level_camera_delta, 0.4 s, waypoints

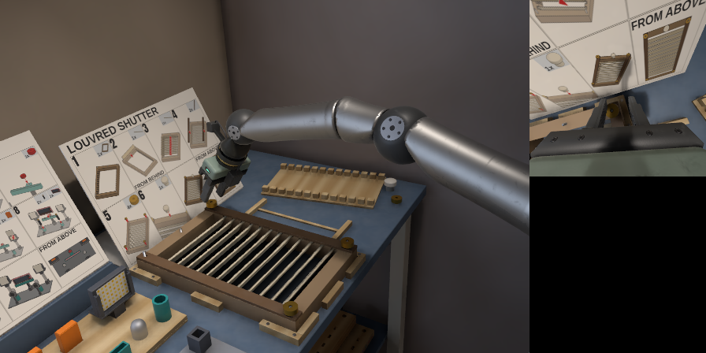R -172 589 1097, -43 86 28, 70 12 70, 38. Base. Camera 1459, -3 45 89, 100 8 0

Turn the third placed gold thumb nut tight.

R512506509500500499499 B500500500
